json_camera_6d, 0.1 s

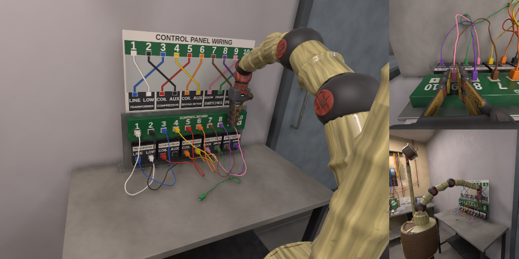R 192 -34 1107, -11 89 45, -90 10 -42, 13. Base. Camera 612, 8 -91 -40
{"arm": {"position": [0.192, -0.034, 1.107], "rotation": [0.412, 0.449, -0.793, -0.904, 0.095, -0.416], "gripper": 0.013}, "base": [0.000, 0.000, 0.000]}

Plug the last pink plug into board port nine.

{"arm": {"position": [0.191, -0.034, 1.107], "rotation": [0.412, 0.447, -0.794, -0.905, 0.095, -0.416], "gripper": 0.023}, "base": [0.000, 0.000, 0.000]}
